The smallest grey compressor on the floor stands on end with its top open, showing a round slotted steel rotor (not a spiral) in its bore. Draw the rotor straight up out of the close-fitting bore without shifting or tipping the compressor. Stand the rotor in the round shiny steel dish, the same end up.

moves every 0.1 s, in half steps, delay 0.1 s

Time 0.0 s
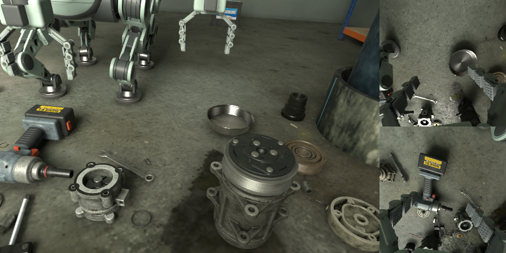C533 R420557388500600500600500499116e353474435 L513552440500600500600500499116e498480523

hold
R500506500 L500506500
R500520500e500518500 L500520500e500518500
R500536500e500536500 L500534500e500536500
R500542500e500544500 L500542500e500542500
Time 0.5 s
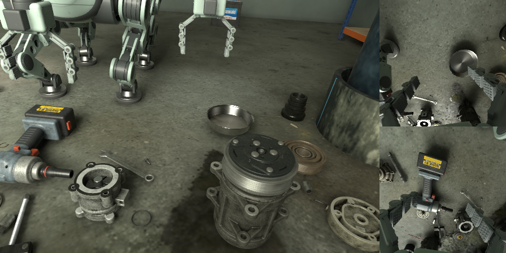C533 R420560388500600500600500499116e353475435 L513556440500600500600500499116e498481523

R500536500e498540500 L500538500e500540500
R500528500e498532498 L500528500e500532502
hold
hold
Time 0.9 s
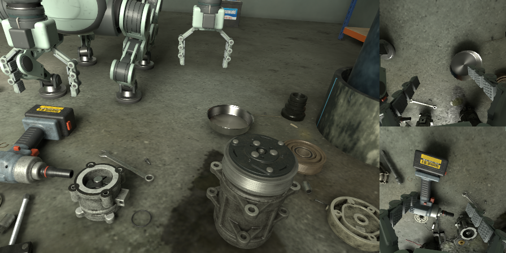C533 R420568388500600500600500499116e353484435 L513563440500600500600500499116e498490523

hold
hold
hold
hold
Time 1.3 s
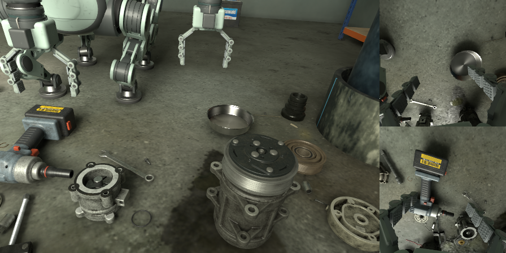C533 R420567388500600500600500499116e353484435 L513563440500600500600500499116e498490523

hold
hold
hold
hold
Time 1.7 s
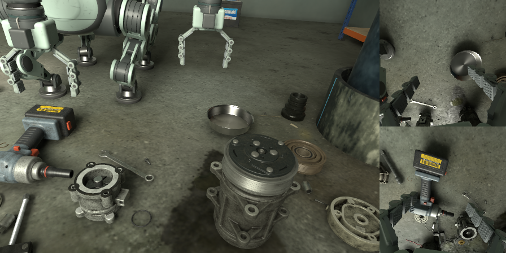C533 R420567388500600500600500499116e353484435 L513563440500600500600500499116e498490523

hold
L495500491500500500460
L487500477498500500460
L477500459498500500460
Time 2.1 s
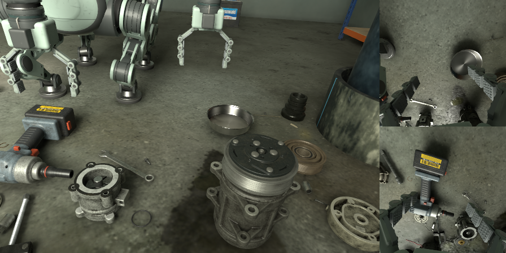C533 R420567388500600500600500499116e353484435 L512563438500600500600500499116e498490522

L468500438496500501500
L458500423494500501500
L451500414492500499460
L448500408492500499460
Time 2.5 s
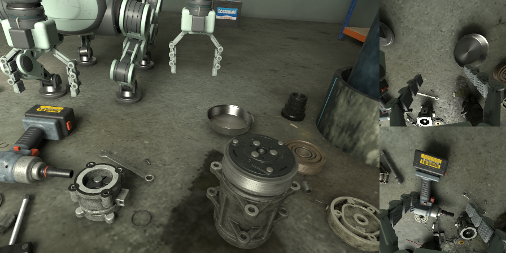C533 R420567388500600500600500499116e353484435 L504563424500600496600500499097e496495512

L450500408490500501460
L450500408488500502460
L450500408488500502460
L450498408488500500460
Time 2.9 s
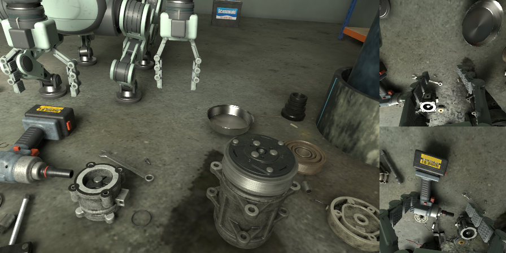C533 R420567388500600500600500499116e353484435 L493563403500599489600500499069e491499496

L448498410488500500460
L450498408488500502471
L450500408490500501500
L448502410490500499500
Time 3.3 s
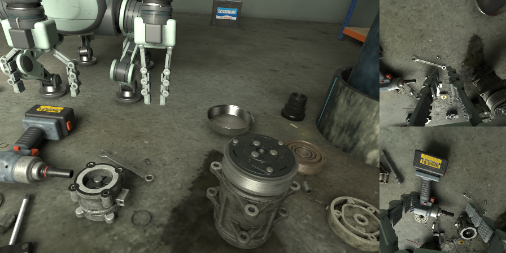C533 R420567388500600500600500499116e353484435 L482563382500598481600500499021e485501480

L448502408488500500500e477492430
L450506410490500501500e487484427
L450514412490500501500e492478422
L453522413492500501500e490472423
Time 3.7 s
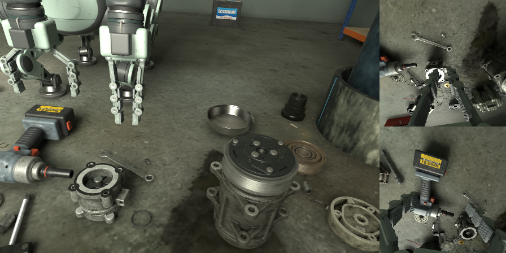C533 R420567388500600500600500499116e353484435 L471564361500597475600500499021e479499463

L458532423494500501500e476470424
L466538440494500501500
L477542459
L487534477
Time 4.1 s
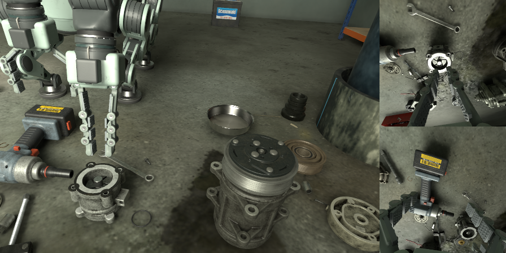C533 R420567388500600500600500499116e353484435 L462572345500596471600500499021e474492446

L495524491
L498514498
hold
hold
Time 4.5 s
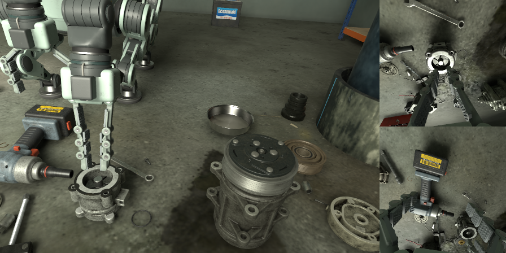C533 R420567388500600500600500499116e353484435 L461576343500596471600500499021e471489440

hold
hold
hold
L498508502
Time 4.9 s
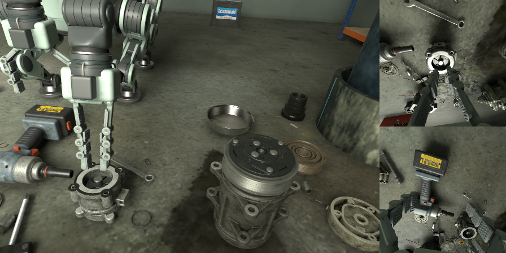C533 R420567388500600500600500499116e353484435 L461576343500596471600500499021e471489441

L498516502
L496522502
L498524500
L498526502
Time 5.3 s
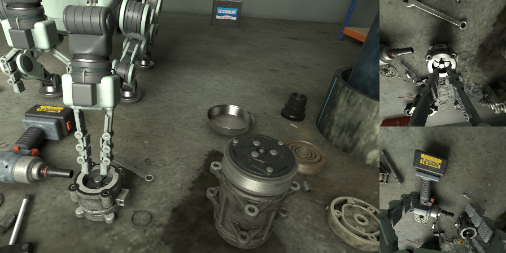C533 R420567388500600500600500499116e353484435 L460580344500596471600500499021e471488440

L500522502
L500520500
L500518498
L498516500
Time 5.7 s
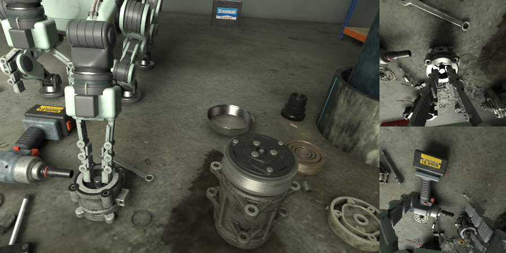C533 R420567388500600500600500499116e353484435 L460585344500596471600500499021e469486436

L500510500
L500506500
hold
hold
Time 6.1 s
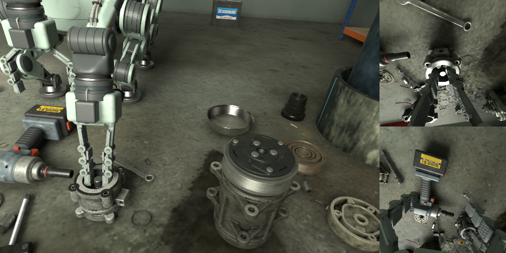C533 R420567388500600500600500499116e353484435 L460587344500596471600500499021e468484434

L500498500500500500479
hold
L502500500
hold
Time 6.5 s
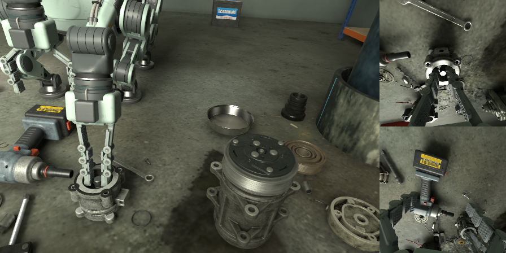C533 R420567388500600500600500499116e353484435 L460587344500596471600500499016e468484434

hold
hold
hold
hold
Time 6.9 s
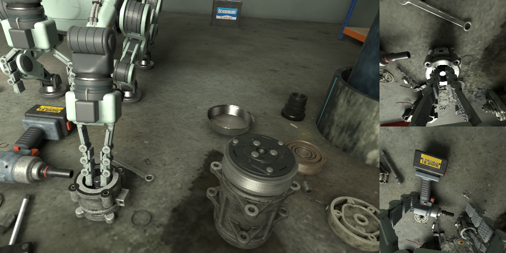C533 R420567388500600500600500499116e353484435 L460587344500596471600500499015e468484434

L500492500
L500482500
L499464496
L499452496
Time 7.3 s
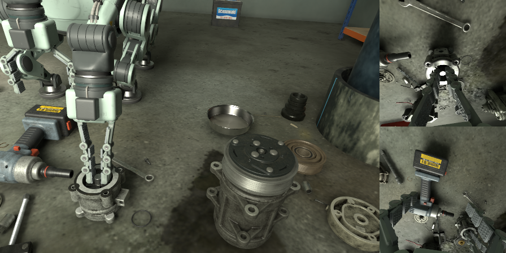C533 R420568388500600500600500499116e353484435 L460585344500596471600500499015e469486436

L498450496
L500446498
L502444498
L502446500
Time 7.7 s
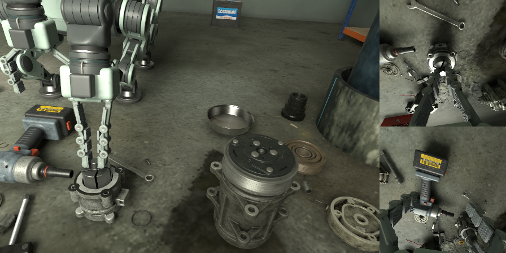C533 R420568388500600500600500499116e353484435 L460574344500596471600500499015e471490442

L507440507
L521438520
L544456543
L561478565
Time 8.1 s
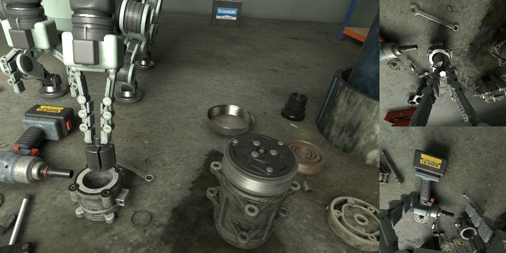C533 R420568388500600500600500499116e353484435 L464562347500596471600500499015e475493448

L572496575
L572502575
L572506575
L572506575
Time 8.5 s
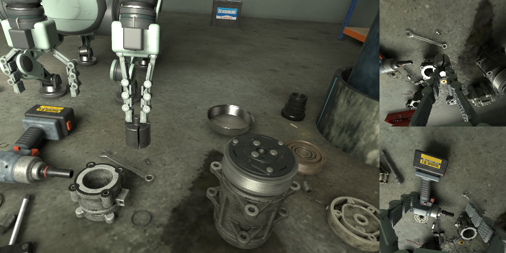C533 R420568388500600500600500499116e353484435 L479562364499596471600500499015e486498465

L574506575
L572506575
L572504575
L572504577
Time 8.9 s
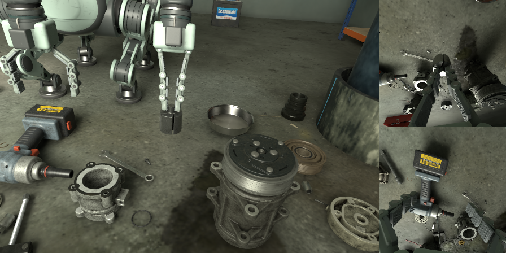C533 R420568388500600500600500499116e353484435 L495564381499596470600501499015e497498482

L572506577
L572506575
L572506575
L572504575
